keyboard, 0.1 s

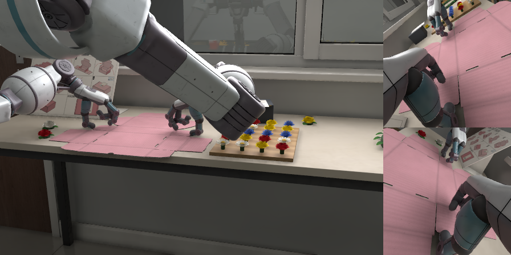R -36 441 1478, -13 99 7, -85 -14 51, 31, tips 23 21 136, 25 90 135, 9 54 93. L -341 440 1566, 15 99 0, -99 15 3, 31, tips 23 -21 136, 25 -90 135, 8 -54 93. Base. Camera 1199, 0 28 96, 100 2 0

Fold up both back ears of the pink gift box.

R> a2 r6 w1 e1 x15 thumb 0 1 -1 L> d2 r6 q2 x15
